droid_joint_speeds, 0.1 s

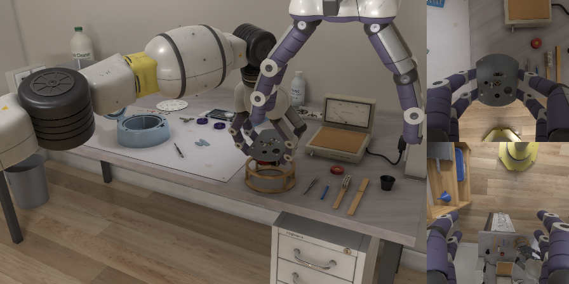R joints 127 26 -96 78 -60 106 135, 698 -201 400, 0 0 -100, -16 99 0, 202, tips 29 -117 235, 29 116 235, -29 116 235, -29 -116 235. L joints 101 -8 -105 18 -79 78 -64, 1063 81 115, 32 0 -95, 1 -100 0, 92, tips 29 59 234, 29 -58 234, -29 -57 234, -29 56 234. Torso joints 448. Camera 95 -378 642, 75 51 -43, 55 -84 -4

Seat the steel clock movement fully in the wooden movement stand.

[0.00, 0.00, 0.00, 0.00, 0.00, 0.00, 0.00, 0.00, 0.000, 0.000, 0.000, 0.000, 0.000, 0.000, 0.000, 0.000, 0.000, 0.000, 0.000, 0.000, -0.02, -0.01, 0.00, -0.03, 0.00, -0.02, -0.02, 0.61, 0.000, 0.000, 0.000, 0.000, 0.000, 0.000, 0.000, 0.000, 0.000, 0.000, 0.000, 0.000, 0.000]
